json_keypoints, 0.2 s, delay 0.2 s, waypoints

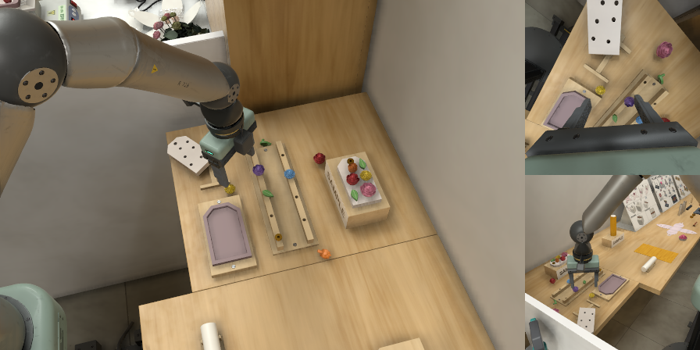R 299 -465 873, -1 -7 -100, 67 -74 4, 78. Camera -297 -404 1684, 56 -11 -82, -23 -97 -4
{"arm": {"points": [300.2, -456.5, 992.5, 265.7, -428.3, 870.8, 331.5, -501.1, 874.9]}}

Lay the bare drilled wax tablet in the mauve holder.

{"arm": {"points": [368.3, -387.1, 992.3, 334.8, -360.9, 869.8, 397.1, -436.6, 875.9]}}
